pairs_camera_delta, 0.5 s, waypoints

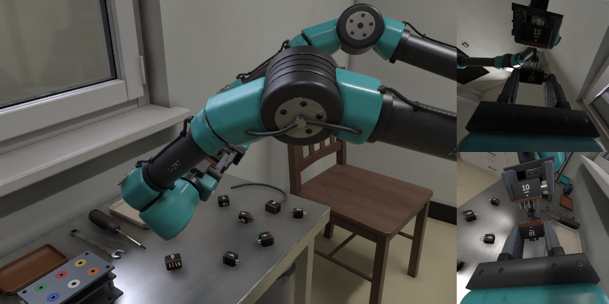R -32 26 983, -43 60 -67, -85 -53 7, 37. L -36 8 903, 44 -61 66, -84 -53 7, 45. Camera 1313, -3 -91 -41

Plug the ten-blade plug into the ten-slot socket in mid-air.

R: position x=+1 y=-4 z=-4 grip=-10 | L: position x=-1 y=+3 z=+4 grip=-10
